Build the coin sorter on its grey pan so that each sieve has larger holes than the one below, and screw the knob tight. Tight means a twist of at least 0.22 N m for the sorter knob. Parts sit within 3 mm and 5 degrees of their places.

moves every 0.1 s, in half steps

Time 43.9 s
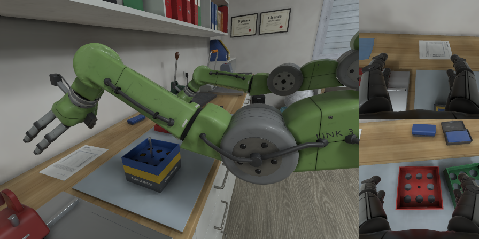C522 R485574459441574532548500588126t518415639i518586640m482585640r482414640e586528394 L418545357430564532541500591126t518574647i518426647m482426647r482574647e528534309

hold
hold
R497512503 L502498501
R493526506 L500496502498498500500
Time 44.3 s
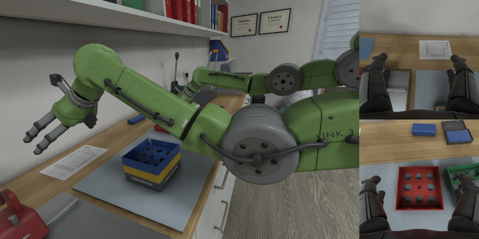C522 R485575459441574532548500588126t518415639i518586640m482585640r482414640e586528395 L418545357430564531541500591126t518574647i518426647m482426647r482574647e528534309

R491538506500502498500
R491544506 L500498502500500500500
R494544501
R500540500
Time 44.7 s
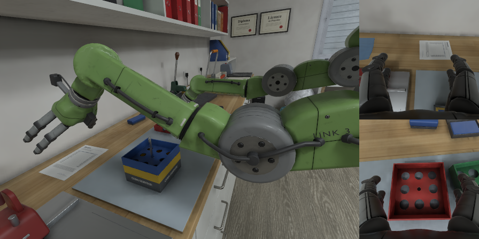C522 R483585460442575532549500587126t518415639i518586640m482585640r482414640e583529396 L418545358430564531541500591126t518574647i518426647m482426647r482574647e527534309

R502536500
R504530499
R504518499 L504498499
hold
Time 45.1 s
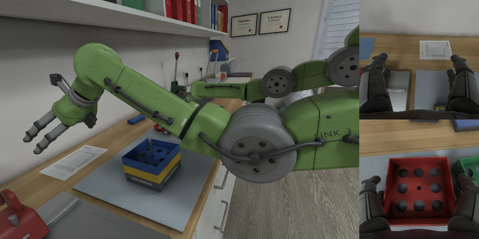C522 R483590460442575532549500587126t518415639i518586640m482585639r482414639e582531397 L418545358430564531541500591126t518574647i518426647m482426647r482574647e527534309

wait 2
Rt500504503i500494504m500501500
Rt500510507i500488507
Rt500511507i500487507
Rt500510504i500487504
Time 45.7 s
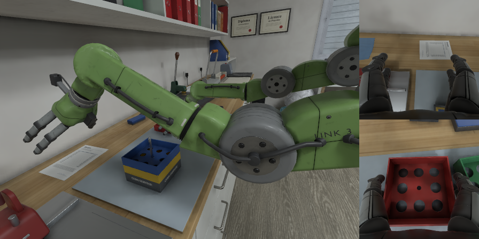C522 R483590460442575532549500587126t518423645i518576645m482587639r482414639e582531397 L418545358430564531541500591126t518574647i518426647m482426647r482574647e527534309

Rt500508501i500488501m500499500
Rt500503500i500499501m500497502
Rt500505502i500483506m500481508r500518508
R502498500t500517505i500463507m500464511r500536511
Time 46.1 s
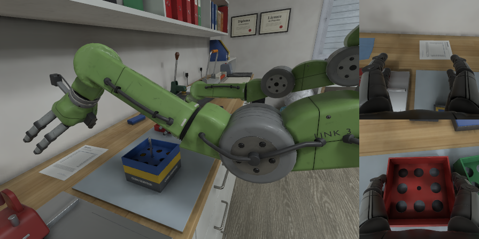C522 R483590460442575532549500587126t518427646i518572647m482585640r482415640e582530397 L418545358430564531541500591126t518574647i518426647m482426647r482574647e527534309

Rt500528506i500447504m500453511r500548511
Rt500529505m500461508r500544509
R501492498t500529505i500449502m500465508r500539509
R501472496t500529505r500536509
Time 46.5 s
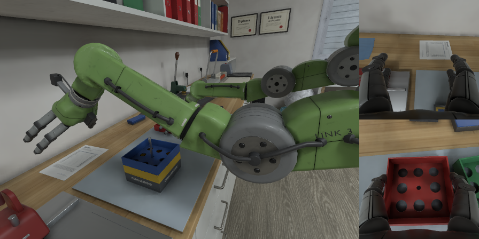C522 R483590460442575532549500587126t518428646i518570648m482574643r482424642e582530397 L418545358430564531541500591126t518574647i518426647m482426647r482574647e527534309

R499444488m500468507
R498420474t500530505
R496414451
R493420432
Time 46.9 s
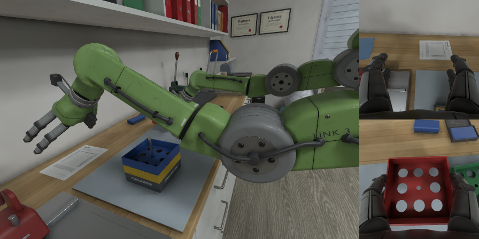C522 R482576455442575533549500587126t518428646i518570648m482574643r482424642e584528393 L418545358430564531541500591126t518574647i518426647m482426647r482574647e527534309

R492432419500498500500m500470508
R488442412
R488448410
R489450408
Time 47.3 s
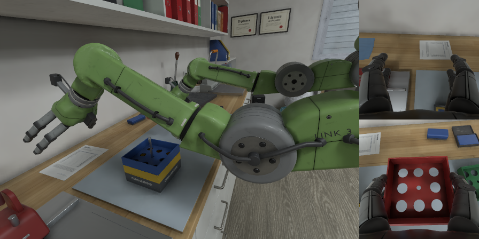C522 R480563437442574532548500588126t518428646i518570648m482575643r482424642e587527385 L418545358430564531541500591126t518574647i518426647m482426647r482574647e527534309

R489452406
R490458402500498500500t501531504r500535508
R489466400
R489472398498498500500
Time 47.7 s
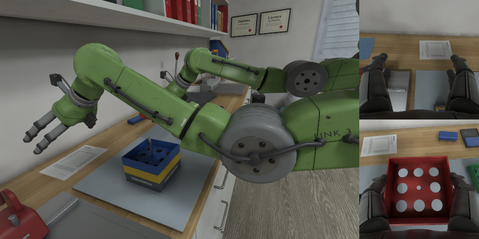C522 R478555417441574532547499588126t518428646i518570648m482575643r482424642e588525377 L418545358430564531541500591126t518574647i518426647m482426647r482574647e527534309

R489478398t500532505m500470507r500534508
R489488398
R489494398500498500500
R489498398
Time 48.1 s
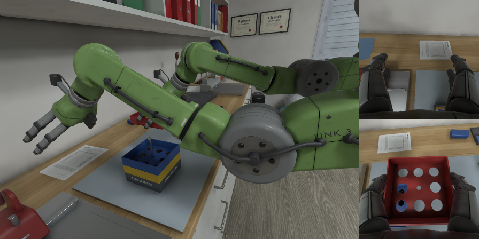C522 R475552395441574531547500588126t518428646i518570648m482574643r482424642e587524369 L418545358430564531541500591126t518574647i518426647m482426647r482574647e527534309

R491502399i500448502m500472507r500533508
R491506399
R492506411
R493502432498498500500
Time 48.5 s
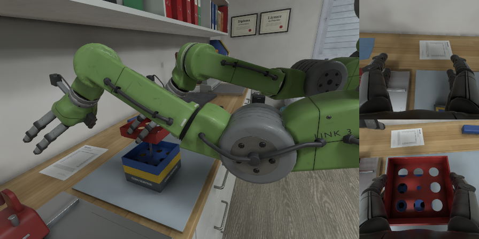C522 R473554375441574531547500588126t518428646i518570648m482574643r482424642e585523362 L418545358430564531541500591126t518574647i518426647m482426647r482574647e527534309

R498502459
R502500483
Rt500533505m500473507
hold
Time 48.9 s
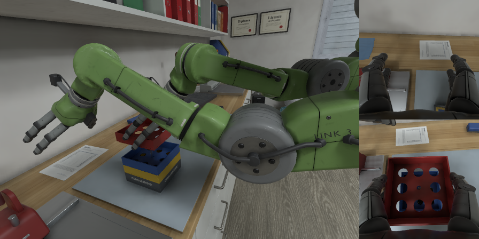C522 R472554369441575530546500589126t518428646i518570648m482574643r482424642e584523360 L418545358430564531541500591126t518574647i518426647m482426647r482574647e527534309

hold
R502502501500500498500
R502508501
R502514501500502498500t500534505i500447502m500474507r500532508
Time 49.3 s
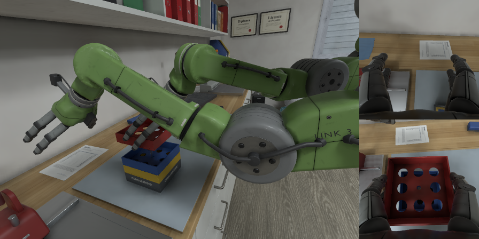C522 R472555369441575530546500589126t518428646i518570648m482574643r482424642e584523361 L418545358430564531541500591126t518574647i518426647m482426647r482574647e527534309

R504518501
R504522501
R504530501
R504534501
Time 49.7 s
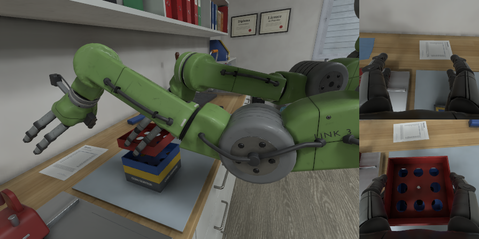C522 R472560370442576531547500588126t518428646i518570648m482575643r482424642e584525361 L418545358430564531541500591126t518574647i518426647m482426647r482574647e527534309

R504534499m500475507r500531508
R504528499
R502520500
R502516500
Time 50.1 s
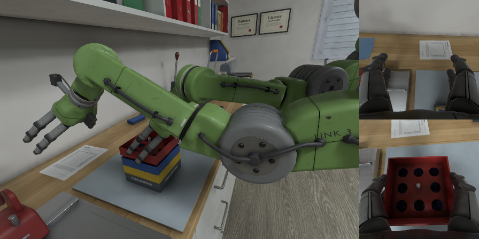C522 R472567370442576531547500588126t518428646i518570648m482575643r482424642e585527361 L418545358430564531541500591126t518574647i518426647m482426647r482574647e527534309

R504512501t501535505i500446502m500476507
R504506499
hold
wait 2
Rt500517504i500473505m500488504r500515505
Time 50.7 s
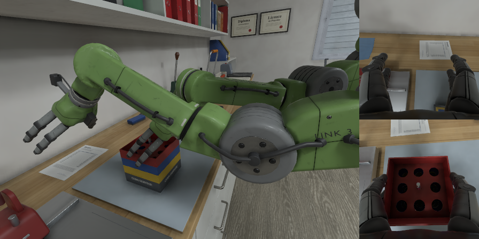C522 R472568370442576530547500588126t518428646i518570647m482575642r482424642e585527361 L418545358430564531541500591126t518574647i518426647m482426647r482574647e527534309

Rt499500500i500500501m500500501r500500501
Rt500499500i500501500m500500501r500499500
Rt500498500i500501500m500500501r500500501
Rt500499500i500501500m500499501r500501501
Rt500498500i500501499m500499501r500500501
Rt500493497i500508495m500504500r500496500
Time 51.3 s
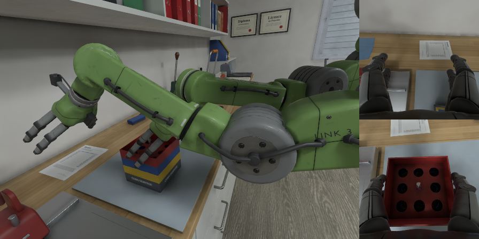C522 R472568370442576531547500588126t518424646i518574646m482581641r482417640e585527361 L418545358430564531541500591126t518574647i518426647m482426647r482574647e527534309

Rt500493496i500510494m500504500r500497501
Rt500496497i500508495m500501501r500500502
R502500501i500503498m500497502r500504503
Rt500501500i500499501m500495503r500507504
Rm500494504r500508505
Rm500493504r500509505
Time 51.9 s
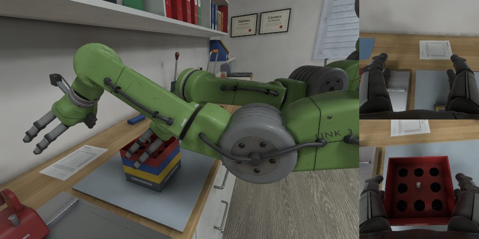C522 R472568369442576530547500588126t518419642i518582642m482586640r482414640e585527361 L418545358430564531541500591126t518574647i518426647m482426647r482574647e527534309

R503490503t500493495i500506495m500500499r500501500
R504470507t500489493i500510493m500504496r500497497 L503498497
R508446523m500506494r500495495
R516432548502498501500i500506496m500506495r500494495
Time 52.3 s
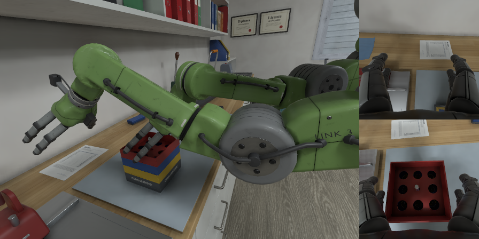C522 R473563371442576530547500588126t518410636i518589637m482588638r482412638e585526361 L418545357430564531541500591126t518574647i518426647m482426647r482574647e527534309

R523438577t500499499
R530462596500498502500
R532482605500496502500
R531492608500496502500
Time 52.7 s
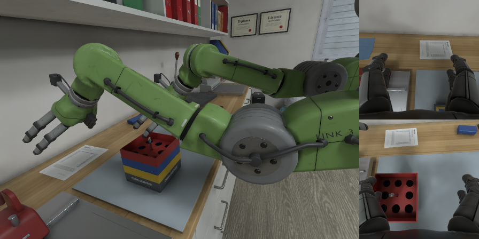C522 R478554390440575530544500590126t518409635i518591635m482591635r482409635e590525368 L418545357430564531541500591126t518574647i518426647m482426647r482574647e527534309

R531498608501498504500
R531506606503498503500
R532512605502498501500
R532518605500498502500
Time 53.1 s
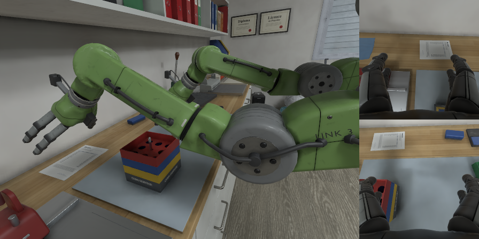C522 R483555413439574529542500591126t518409635i518591635m482591635r482409635e594527375 L418545357430564531541500591126t518574647i518426647m482426647r482574647e527534309

R532522605501498504500
R532524605503496503500
R530522604
R530522604500498502500
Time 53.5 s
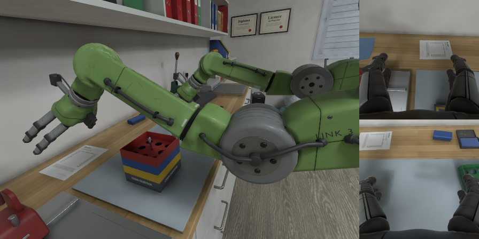C522 R489560435437572528540500592126t518409635i518591635m482591635r482409635e596529382 L418545357430564531541500591126t518574647i518426647m482426647r482574647e527534309

R532522603501498504500
R532522603503498503500
R532522603503498503500
R532520605503498503500
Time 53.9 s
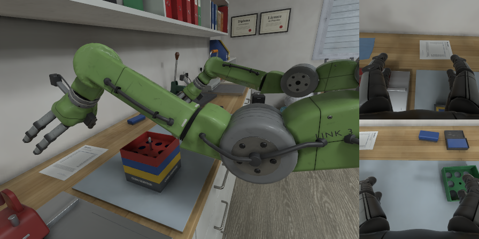C522 R495565457435571527538500593126t518409635i518591635m482591635r482409635e595529392 L418545357430564531541500591126t518574647i518426647m482426647r482574647e527534309

R532522603502498501500
R532522603500496502500
R530522602501496504500
R530522602503498503500
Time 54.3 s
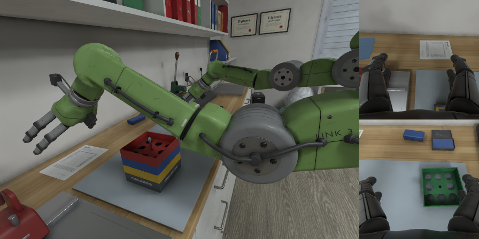C522 R500570480432569525535501594126t518409635i518592635m482591635r482409635e593527405 L418545357430564531541500591126t518574647i518426647m482426647r482574647e528534309

R529520590
R524512570502500501500
R515506544
R508502516
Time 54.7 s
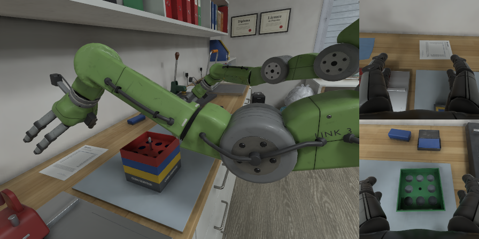C522 R505574496432568525534500594126t518409635i518592635m482591635r482409635e592523416 L418545358430564531541500591126t518574647i518426647m482426647r482574647e528534309

R502500500500500500500
hold
hold
hold
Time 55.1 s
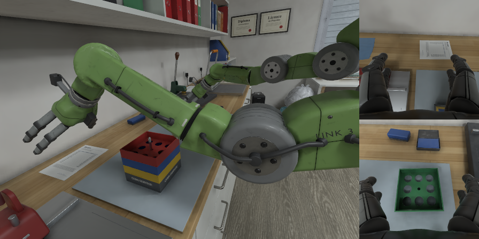C522 R505574496432568525534500594126t518409635i518592635m482591635r482409635e592523417 L418545357430564531541500591126t518574647i518426647m482426647r482574647e528534309

hold
R499498496
hold
R501498496
hold
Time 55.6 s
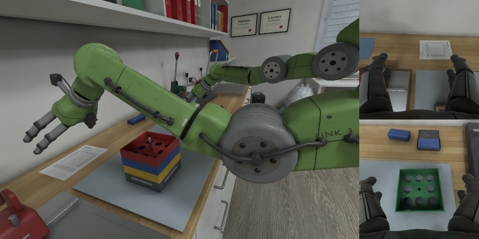C522 R505574496432568525534500594126t518409635i518592635m482591635r482409635e592523417 L418545357430564531541500591126t518574647i518426647m482426647r482574647e528534309

hold
R496510501 L502498500
R493526504 L500498502
R490538502 L500500502502500500500
